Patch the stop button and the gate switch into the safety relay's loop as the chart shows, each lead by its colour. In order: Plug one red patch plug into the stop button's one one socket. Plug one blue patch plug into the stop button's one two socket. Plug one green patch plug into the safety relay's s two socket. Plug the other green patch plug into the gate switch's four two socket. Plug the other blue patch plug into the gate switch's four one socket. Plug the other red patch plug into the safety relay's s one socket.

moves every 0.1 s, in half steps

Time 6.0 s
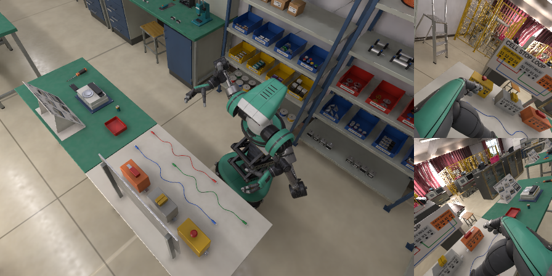C554 R497780513477549416404501527096t515488623i521606624m504606625r487607622l472604602e539795623 L569815410412540524523492597096t515512623i521394624m504394625r487393622l472396602e662868421

hold
R502494501 L502494501
R503484503e507484503 L503484503e499488502
R505470504499500502500e515466507 L503470503499500502500e499476507
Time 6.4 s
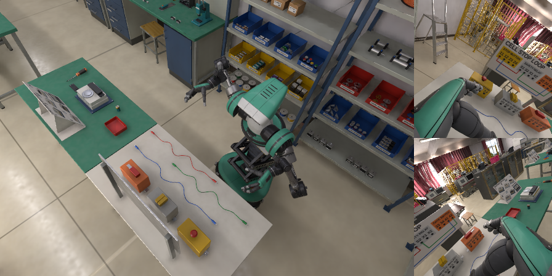C554 R498777513477549416404501527096t515488623i521606624m504606625r487607622l472604602e540794623 L569813410411540524523492597096t515512623i521394624m504394625r487393622l472396602e662867420

R506458505e521448509 L503458503e501464511
R505454504e521440506 L503454503e504454511
R503446503e520434504 L503446503e505446507
R500446500500500500500e520436504 L500446500e505444504
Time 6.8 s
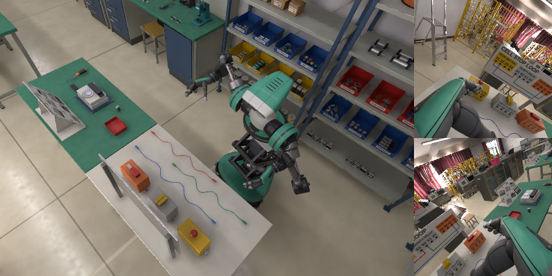C554 R499768514477549416404501527096t515488623i521606624m504606625r487607622l472604602e544782625 L570803411411539524523493597096t515512623i521394624m504394625r487393622l472396602e662857422

R500452500e517440504 L500452500e505450507
R500458500e515444504 L500458500e505456509
R500458500e513444503 L500458500e504458511
R499458502e513444503 L500458500e502456510
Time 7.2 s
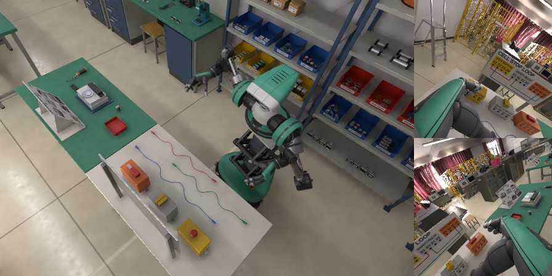C554 R499757514477549416404501527096t515488623i521606624m504606625r487607622l472604602e548769625 L570792410411540524523493597096t515512623i521394624m504394625r487393622l472396602e663847424

R497458500e513444503 L500458500e504456508
R498458499e512446502 L498458499e504456508
R500458500e510446500 L498458499e502458507
R500458500e510448500 L498460499e502458507
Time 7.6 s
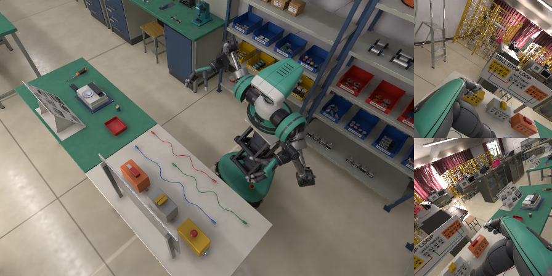C554 R499748514477549416404501527096t515488623i521606624m504606625r487607622l472604602e550757626 L570783410411540524523493597096t515512623i521394624m504394625r487393622l472396602e663837425

R498460499e510450500 L499462502e502460507
R497464500e507452501 L500464500e502462507
R497462500e507450501 L498460499e501460506
R498460499e506448499 L498460499e499458507
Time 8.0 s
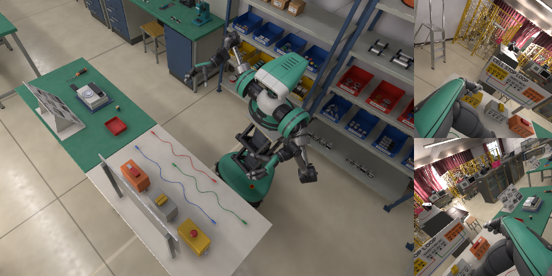C554 R498739513477549416404501527096t515488623i521606624m504606625r487607622l472604602e552747626 L569775410411540524523493597096t515512623i521394624m504394625r487393622l472396602e664828427

R498460499e506448499 L498460499e499458507
R498466499501500498500e506450499 L498466499501500498500e498464509
R498476499e504456501 L498476499e498472512
R497486497e500474500 L498488499e498486509
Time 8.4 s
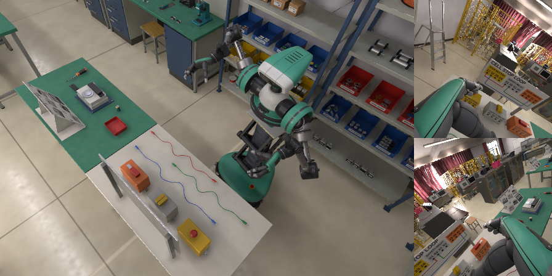C554 R498733513477549416404501527096t515488623i521606624m504606625r487607622l472604602e553736626 L569769410412540524523492597096t515512623i521394624m504394625r487393622l472396602e663821428

Le497498503
R498502499
hold
hold
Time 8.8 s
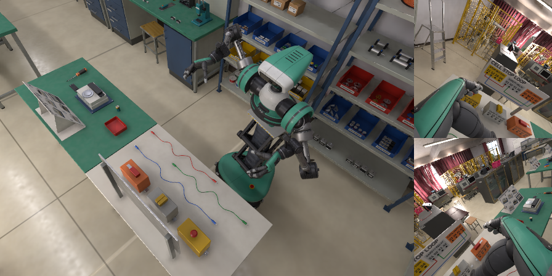C554 R497734513477549416404501527096t515488623i521606624m504606625r487607622l472604602e553735626 L569769410412540524523492597096t515512623i521394624m504394625r487393622l472396602e663821429

hold
B501502502
B505508510
B512517521
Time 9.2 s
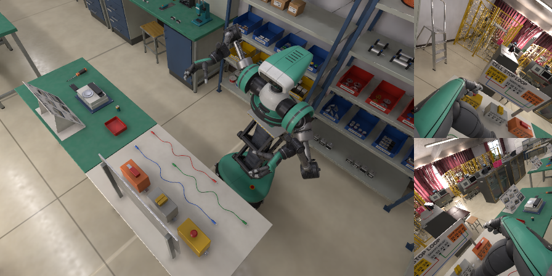C554 R498733509479549415403501525096t515488623i521606624m504606625r487607622l472604602e552735624 L571768408411540522521493598096t515512623i521394624m504394625r487393622l472396602e665821428

B518526533
B523535543
B528543553
B531549560
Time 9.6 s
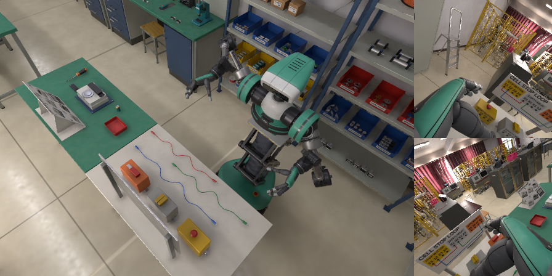C554 R505733472491549413401502511096t515488623i521606624m504606625r487607622l472604602e543735597 L591768382409540510507492599096t515512623i521394624m504394625r487393622l472396602e679820417

B533554566
B535557569
B536557570
B535556568
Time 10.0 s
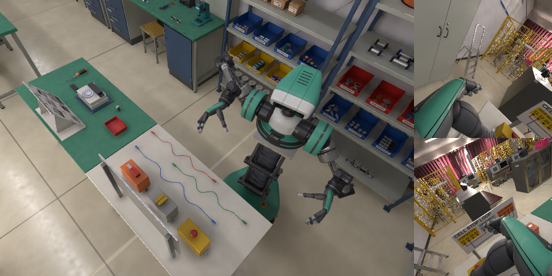C554 R524733422509549413400501491096t515488623i521606624m504606625r487607622l472604602e537735553 L627769350409540491487492599096t515512623i521394624m504394625r487393622l472396602e705820403

B533553565
B530549559
B527542552
B522534542
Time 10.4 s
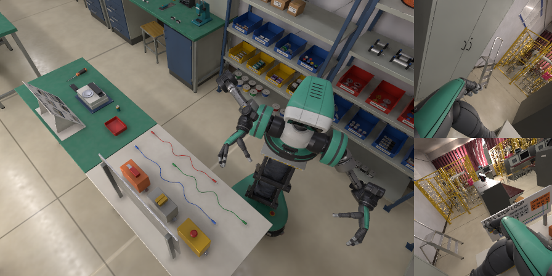C554 R548733383523550416403501475096t515488623i521606624m504606625r487607622l472604602e538735514 L662769330411540476471492595096t515512623i521394624m504394625r487393622l472396602e730820395

B517525532
B511516520
hold
hold
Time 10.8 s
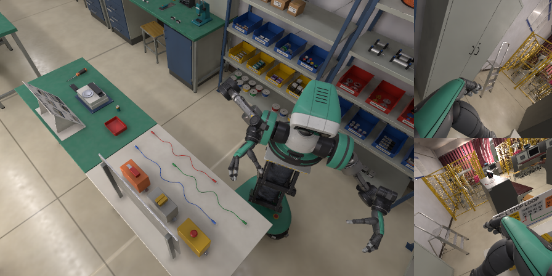C554 R556733373527550417405501470096t515488623i521606624m504606625r487607622l472604602e540735499 L672769326413540472466492594096t515512623i521394624m504394625r487393622l472396602e740820394

hold
hold
hold
hold
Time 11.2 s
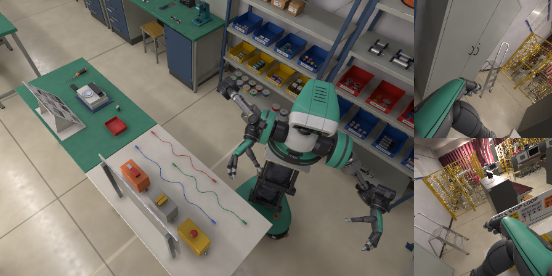C554 R555733375527549417405501470096t515488623i521606624m504606625r487607622l472604602e540735500 L671768327413540472466492594096t515512623i521394624m504394625r487393622l472396602e740820394

hold
hold
hold
hold
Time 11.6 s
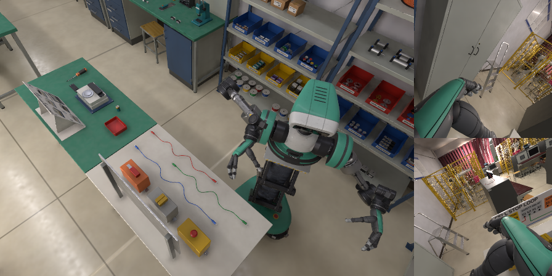C554 R555733375527549417405501470096t515488623i521606624m504606625r487607622l472604602e540735500 L671768327413540472466492594096t515512623i521394624m504394625r487393622l472396602e740820394

hold
E491504
E467514
E433529
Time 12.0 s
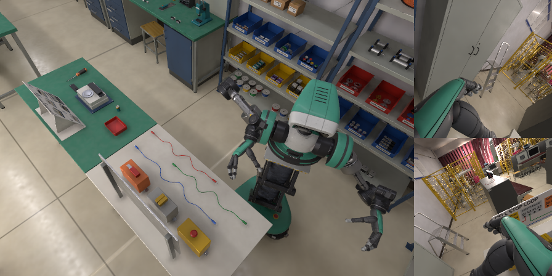C554 R555733374527549417405501470096t515488623i521606624m504606625r487607622l472604602e540735500 L671768327413540472466492594096t515512623i521394624m504394625r487393622l472396602e740820394

E400543
E375554
E365558
E370556
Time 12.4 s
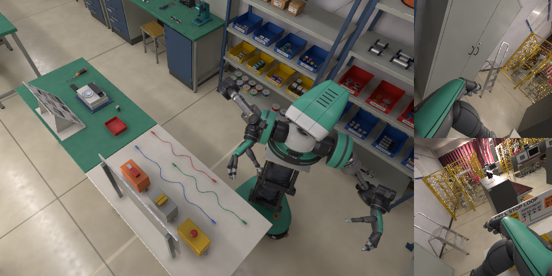C554 R555733374527549417405501470096t515488623i521606624m504606625r487607622l472604602e540735500 L671768327413540472466492594096t515512623i521394624m504394625r487393622l472396602e740820394

E391547
E424533
hold
hold
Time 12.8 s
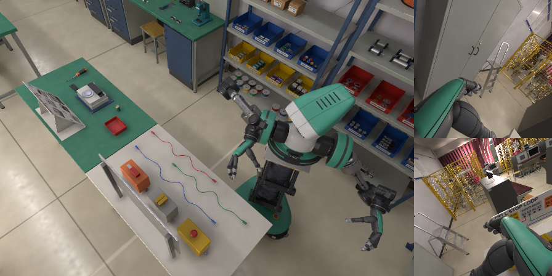C554 R555733374527549417405501470096t515488623i521606624m504606625r487607622l472604602e540735500 L671768327413540472466492594096t515512623i521394624m504394625r487393622l472396602e740820394

hold
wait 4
Rm500499500
Ri498500500m500485500r500492501l500499501
Ri496500500m500453485r500462496l502480507
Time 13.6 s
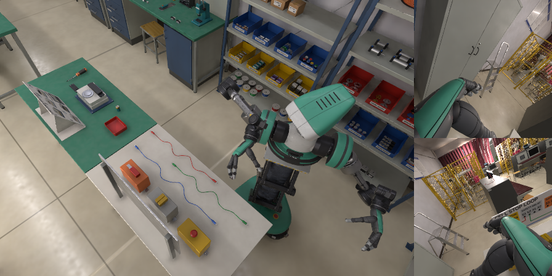C554 R555733374527549417405501470096t515488623i521606624m504603625r487605622l472604602e540735500 L671768327413540472466492594096t515512623i521394624m504394625r487393622l472396602e740820394

Ri495500500m501444465r502437471l505448499
Ri496500500m502456453r502445450l507437472
Rm502481463r502471450l505456452
Rr501494474l502485459
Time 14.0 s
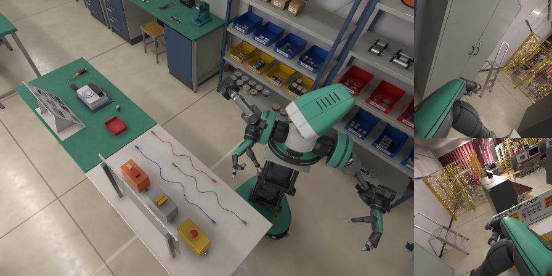C554 R555733374527549417405501470072t515488623i516605624m506545581r490540577l479539580e540735500 L671768327413540472466492594096t515512623i521394624m504394625r487393622l472396602e740820394

Rm501499494l500500480
Rr501500498
R498512506502498501500t500505501i500490501m500500499r500501496l501500498
R497532516505496504500t500511502i500484501
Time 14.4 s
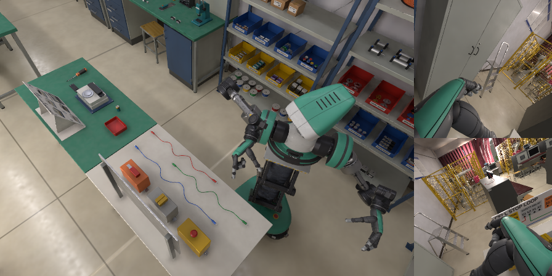C554 R555734375527550418405501470070t515489623i515603624m506544575r490540568l479539560e540736500 L671768327413540472466492594096t515512623i521394624m504394625r487393622l472396602e740820394

R489556530510492508500t500511501i500484497r500500498
R485580542514488509500t500511500i500487489
R485596548516486510500t500510495i501488483
R485600550518486510500t500511488i501490486
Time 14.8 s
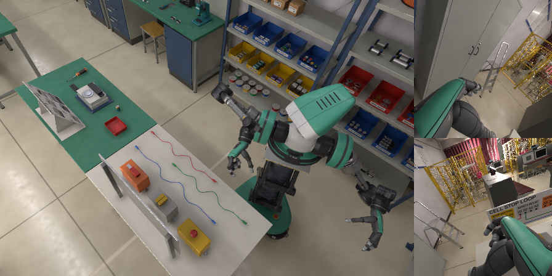C554 R552750383529558424407498463044t515503624i516581615m506544574r490540566l479539560e531751505 L671768327413540472466492594096t515512623i521394624m504394625r487393622l472396602e740820394

R487590542518488510500t501512483i501490493
R495564526514490509500t501510486i501490498
R498542512510492508500t501511492i500495500e457642417
R494536511507496505500t500511497i500496500e473640412
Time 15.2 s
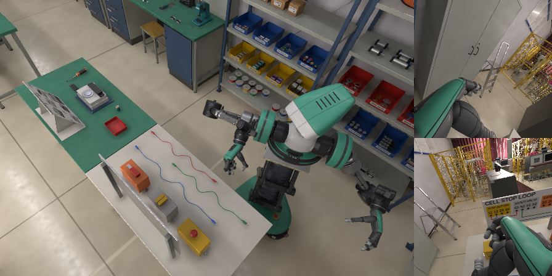C554 R550764390530566432410495456025t517517607i517570608m506544574r490540566l479539560e521781495 L671768327413540472466492594096t515512623i521394624m504394625r487393622l472396602e740820394

R487538512508498503500t500503499i501496499r500500499e494606443
R485536514507498505500t499497500i500499500r500500499
R486538516507496505500t501500500i500499500r500501500
R476562521511492506500t500502500r500500501
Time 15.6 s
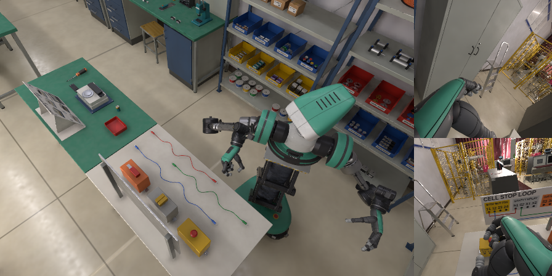C554 R547772393530570435412495453021t516520607i517568607m506544574r490540566l479539560e521801487 L671768327413540472466492594096t515512623i521394624m504394625r487393622l472396602e740820394

R461590527516488510500
R451606532517488512500t500502499i500497499r500499500
R448608533517488512500t501508498i502492497m500500497r500500497l500500498
R443604531513494517500t500501500i500499500m500499500r500500499l500501500
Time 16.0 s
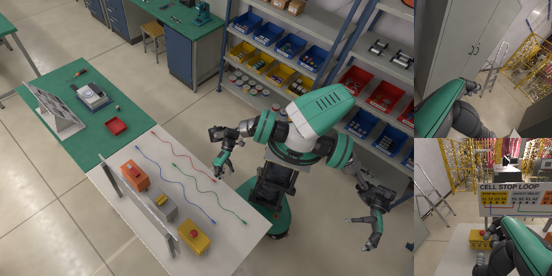C554 R539790399530578445416494446016t517524606i517567607m506544574r490540566l479539560e533825490 L671768327413540472466492594096t515512623i521394624m504394625r487393622l472396602e740820394

R436600526509500524500t500501501i499503501m500500501l500500501
R429598522501506532500i499505502r500500501l500500501
R428596519496508537500r500500501
R442596533498506531500i500501500
